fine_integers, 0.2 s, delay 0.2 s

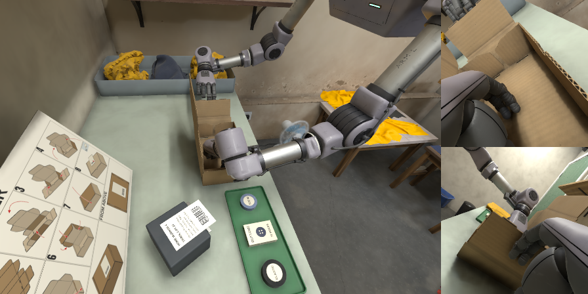R 443 -168 90, 7 48 -88, 12 87 48, 55, tips 15 12 124, 24 82 125, 5 83 125, -11 40 66, -27 37 60. L 470 93 17, 1 0 -100, -3 100 0, 55, tips 15 -12 124, 24 -81 125, 5 -82 125, -11 -40 66, -27 -38 60. Base. Camera 628 547 566, -23 -68 -70, -96 26 7
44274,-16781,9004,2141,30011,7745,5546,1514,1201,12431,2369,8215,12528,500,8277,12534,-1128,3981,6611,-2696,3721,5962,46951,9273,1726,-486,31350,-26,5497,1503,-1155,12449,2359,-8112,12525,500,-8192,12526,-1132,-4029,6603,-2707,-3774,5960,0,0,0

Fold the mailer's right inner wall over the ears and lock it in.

44686,-9791,10693,2131,29916,8032,5920,1514,1039,12430,2375,8286,12459,500,8594,12530,-1130,3985,6634,-2698,3724,5983,46462,9456,4,-428,31426,-18,3922,1101,-2356,12348,2359,-8212,12625,500,-7636,12617,-1138,-4031,6577,-2719,-3792,5913,1,-7,0
